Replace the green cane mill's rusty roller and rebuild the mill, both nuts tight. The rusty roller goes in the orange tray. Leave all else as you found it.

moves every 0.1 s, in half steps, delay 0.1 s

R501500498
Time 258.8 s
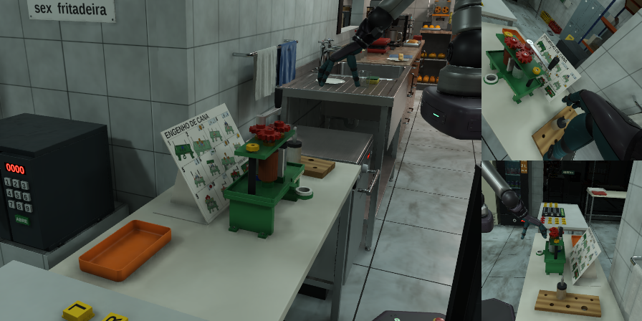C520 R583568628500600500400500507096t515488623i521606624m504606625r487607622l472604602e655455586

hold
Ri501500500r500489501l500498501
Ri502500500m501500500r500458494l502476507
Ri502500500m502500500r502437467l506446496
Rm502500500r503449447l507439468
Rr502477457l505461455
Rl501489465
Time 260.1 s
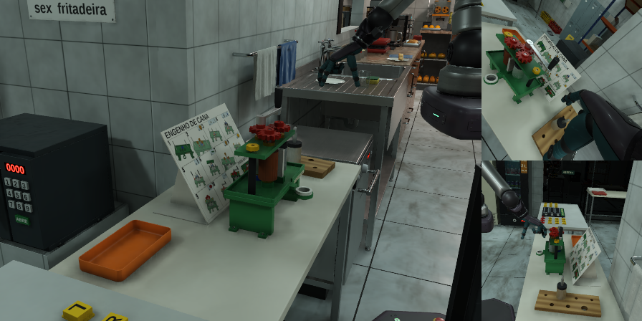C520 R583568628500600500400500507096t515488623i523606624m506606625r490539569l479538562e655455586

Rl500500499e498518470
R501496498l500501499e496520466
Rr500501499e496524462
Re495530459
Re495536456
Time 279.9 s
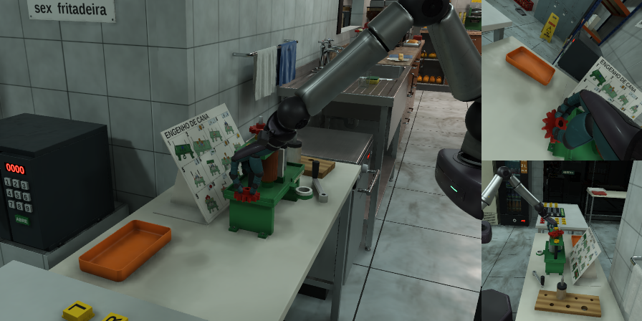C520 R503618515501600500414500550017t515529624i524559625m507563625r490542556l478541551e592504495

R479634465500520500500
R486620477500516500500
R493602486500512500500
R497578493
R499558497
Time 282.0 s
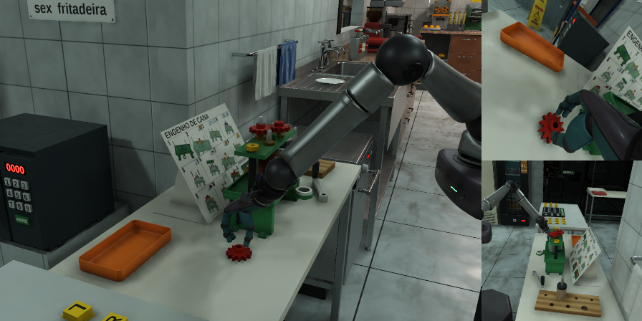C520 R499646508500600500423500563036t515520624i524570625m507572626r490541559l478541553e579528478

R528362523r500500504l500500503e560394551
R539356532r500500502l500500502e571390555
R546358539r500500502e581394559
R553362546e586400562
R559366552l501500501e592406564
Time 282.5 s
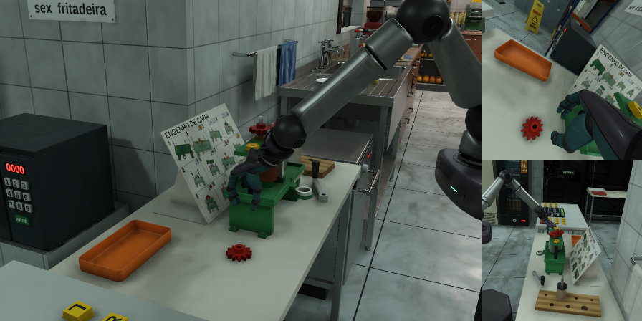C520 R505618513500600500423499563036t515521624i524572625m507573625r490540565l478539559e594504489

R565370561e595414566
R568376568e600422567
R571386579e600432567
R570394590e598444566
R566408604e589456562
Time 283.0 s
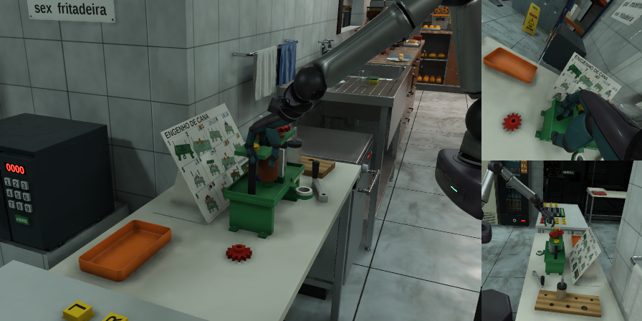C520 R516596523500600500423499563036t515521624i524572625m507573625r490540566l479539559e609491499

R560418617
R550434630
R542446639
R530462645
R522472650
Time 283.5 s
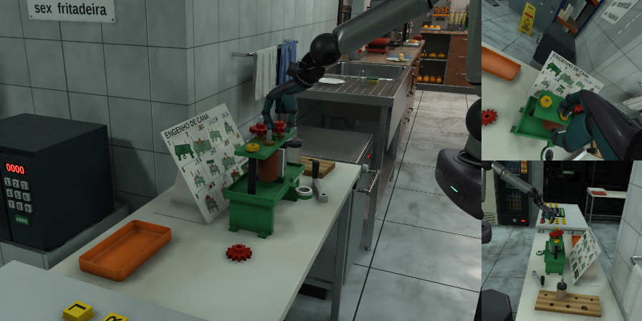C520 R527580548500600500423500563036t515521624i524572625m507573625r490540566l479539559e625484512

R515486647
R510498640
R507512614
R504522583
R504530550
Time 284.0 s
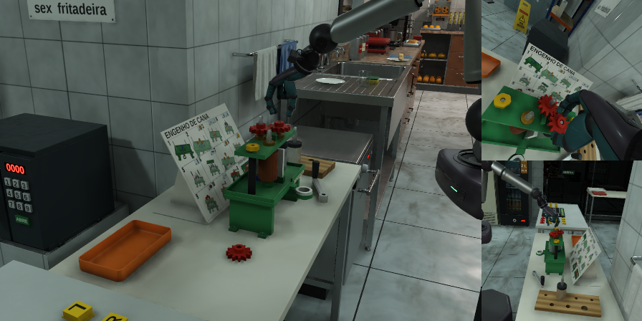C520 R529578572500600500423500563036t515521624i524572625m507573625r490540566l479539559e622485520

R501534524
R502536508
R502536501
R503532499
R503526499
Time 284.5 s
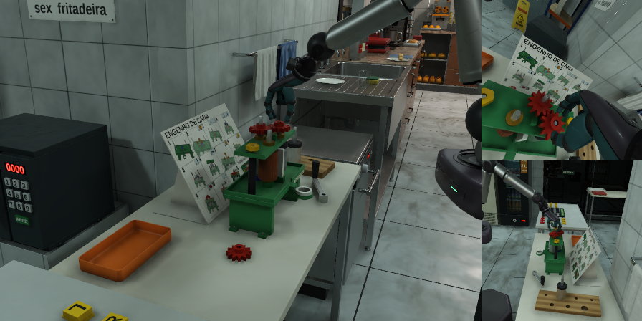C520 R529585578500600500423500563036t515521624i524572625m507573625r490540566l479539559e617488524

R503518499
hold
hold
hold
R502502501t500505500i499495500m500495500
R499502502497500501500
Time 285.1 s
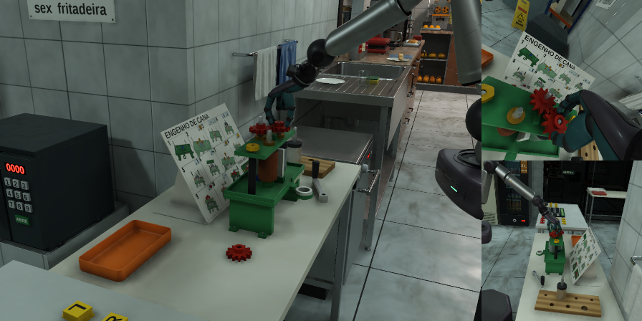C520 R529588578500600500423500563036t515521624i524572625m507573625r490540566l479539559e616488525

Ri500495500m500498500
Rt500504500i500495500m500501500
Rt500504500i500495500
Rt500504500i500495500
Rt500502500i500499500
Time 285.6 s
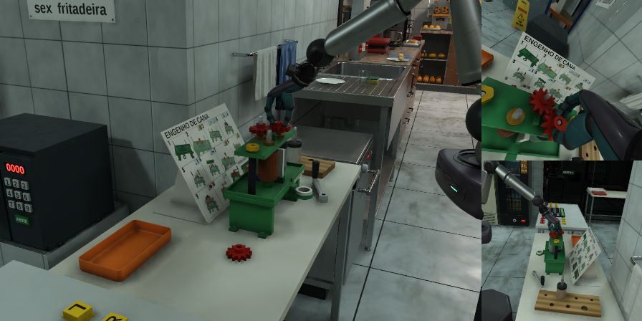C520 R529588579500600499423500563026t515527624i524565626m507570625r490540566l479539559e616488525

Rt500506498i499497499m500496499
R504502498t501514496i499494498m499493498r500500497l500500497
R503498499t502518494i499490497m499491497
R503490499t502516495r500500497
R503482499t502516495i498488496m500494498r500500497l501501498
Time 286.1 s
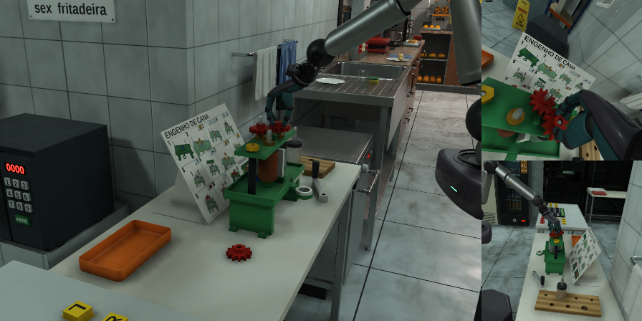C520 R529588578500600499423500563020t515530623i524565626m506566624r490540563l479539557e616488525

R503470499l501501498
R503460499r500500497l501501498
R503454499r500500497l500500498
R502452504
R501454513r500501497l500500498
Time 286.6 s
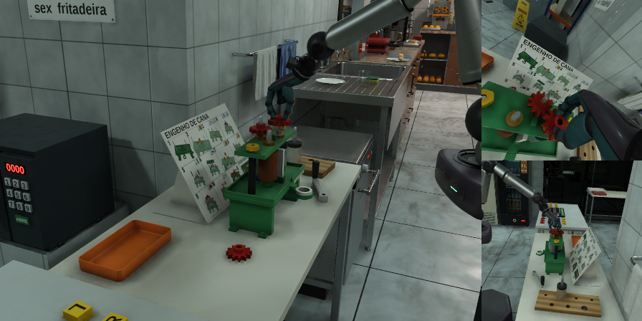C520 R529582578500600499423500563020t515530624i524564625m506565624r490540559l479540553e619487524

R500462529500502500500
R501474558
R500488588500504500500r500501499l500501499
R500506614500506500500
R500520629500506500500
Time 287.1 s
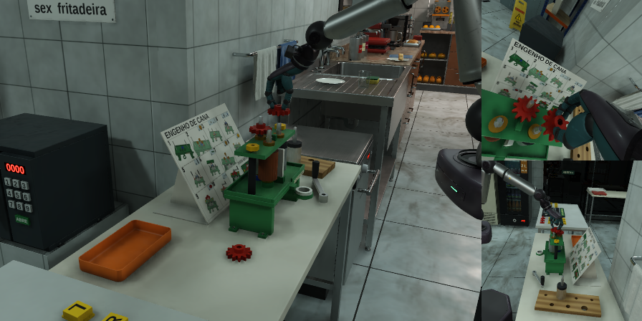C520 R529577587500600499423501564020t515530624i524564625m506565624r490541557l478541552e619487527

R502538634500506500500r499501499
R503552633502506501500
R505570625502508501500
R506584613502508501500
R507598600502508501500
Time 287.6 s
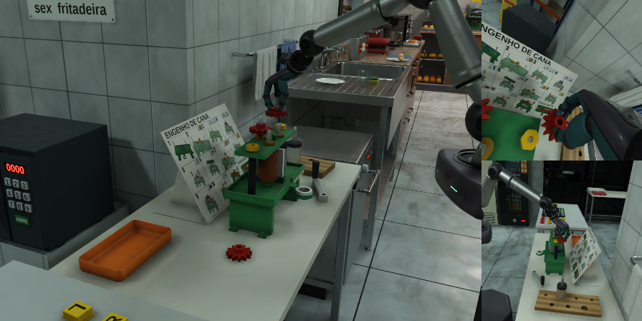C520 R529588614500600499427501568020t515530624i524564625m506565624r490542556l478542551e610497545

R509610589502508501500
R510616580502508501500
R510622573502508501500
R508624569500508500500
R508624569500508500500
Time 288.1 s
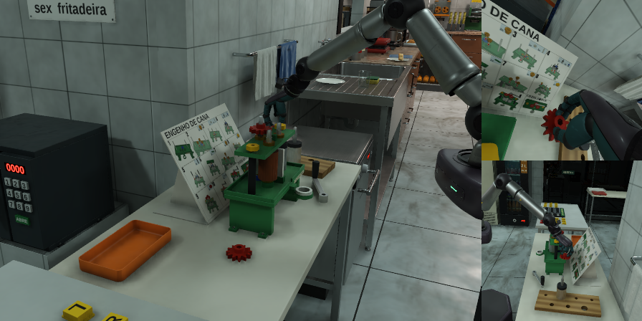C520 R530608629500600500430500571020t515530624i524564625m506565624r490542556l478542551e605508557

R506624568
R507624566502506501500
R505626558502506501500
R505624548502506501500
R503610533
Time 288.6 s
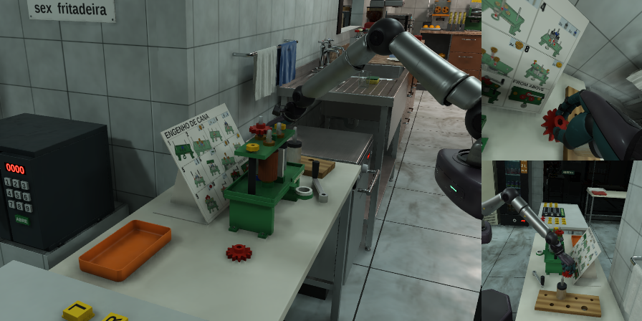C520 R531635643500600499433501574020t515530624i524564625m506565624r490542556l478542551e598530572

R503594518502504501500
R502572508t503516495r500501500
R503556502
R503542499
R501532498
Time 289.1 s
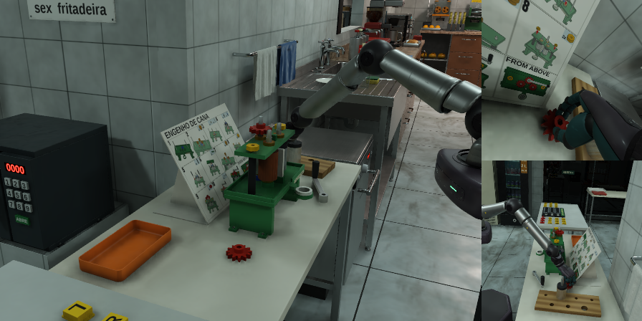C520 R531651646500600500434500576020t515530624i524564625m506565624r490543556l478542551e596542576

R501518498
hold
R502502497
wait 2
Rt501508498i499494498m500498499
R502500497t500499500i500499500m500499500
R504492498t500498500i500502500m500502500
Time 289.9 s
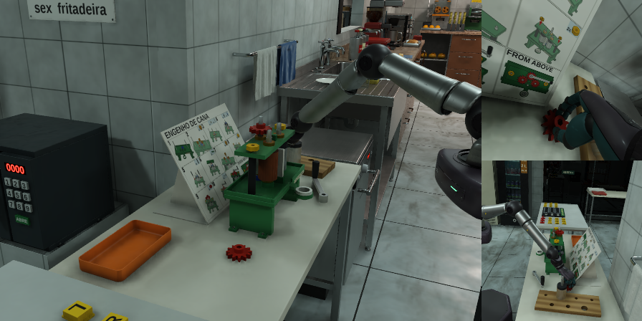C520 R531653646500600500435500576020t515529624i524564625m506565624r490543556l478542551e595543576

R504482498t500496500i500504500m500504500
R504464498t500494500i500508500m500507500r500499502l500499501
R501442498m500506501r500500504l500499504
R500420493i500504500m500503501r500499504l500499503
R495400485500498500500r500497504l501498504
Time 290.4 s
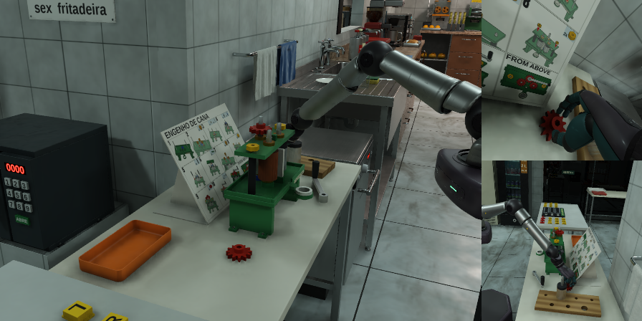C520 R531649646500600500435500576033t515523624i524571625m506572624r490542558l478541553e596540575

R489384469r500497504l501498503
R483374456r500498504l501499503
R478372438500498500500r500500502
R477374428500496500500r500500502l500500502
R477378421
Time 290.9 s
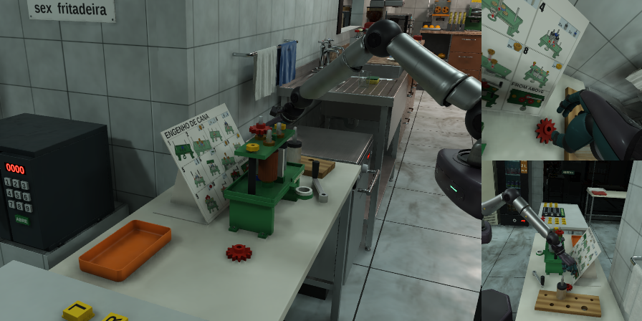C520 R529628640500600500434500575036t514522624i524572625m506572625r490539564l479539558e597525567

R480380416498496499500r500501502
R484380414498496499500
R488382411
R490384408500496500500
R492388402500496500500
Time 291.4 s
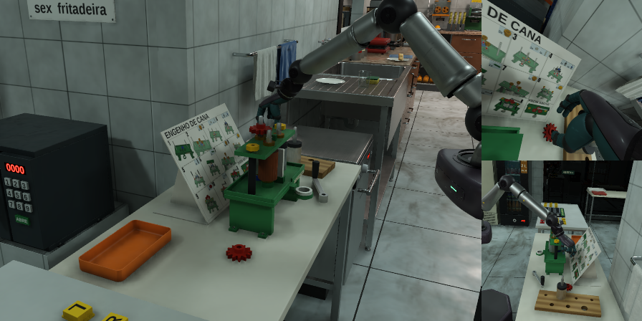C520 R525603623500600500432500573036t514522624i524572625m506572625r490540566l478539559e601506549

R491396396
R489404388500496500500
R486416382
R483424375500496500500
R479438370
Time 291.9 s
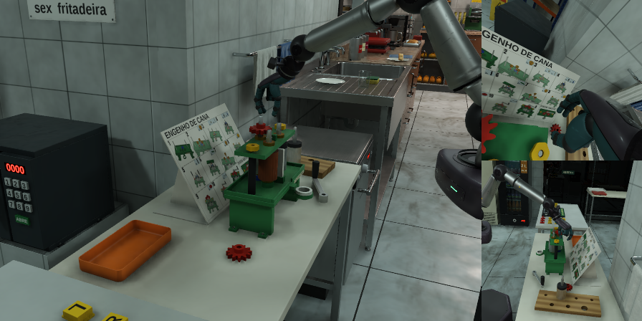C520 R522585603499600500430499572036t514522624i524572625m506572625r490540566l478539559e606495532

R476450368498496499500
R474468374
R475486387
R481510412500498500500
R487528439
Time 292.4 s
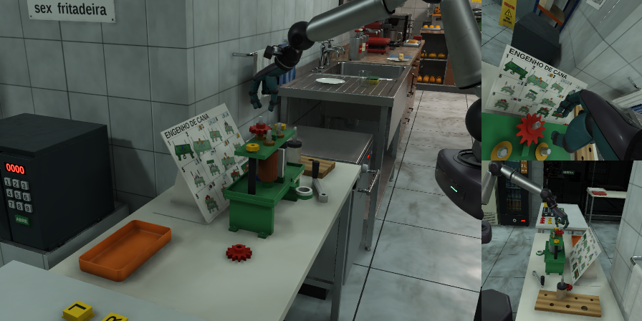C520 R517577579500600500429500570036t514522624i524572625m506572625r490540566l478539559e609491519

R494538465
R498540484
R500538493
R503538499
R503534499
